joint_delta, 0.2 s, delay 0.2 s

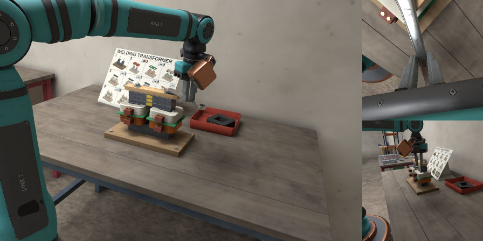R joints 13 -8 103 3 83 102, 573 -106 225, 3 4 -100, 91 -42 1, 17. Camera -224 -523 520, 81 44 -39, 51 -86 8

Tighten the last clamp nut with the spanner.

R482461535497504714483
